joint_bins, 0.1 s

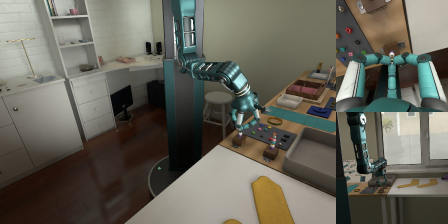R joints -31 -1 101 34 -79 120, 333 221 70, 0 0 -100, 0 -100 0, 6, tips 0 -11 136, 10 6 137, -10 6 137. Torso joints 777. Base. Camera 1019 -11 501, -89 -7 -45, -6 100 -5

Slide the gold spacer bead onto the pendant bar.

128 128 124 129 132 126 0 128 128 128 128 128 128 128 128 128 128 128 128 128
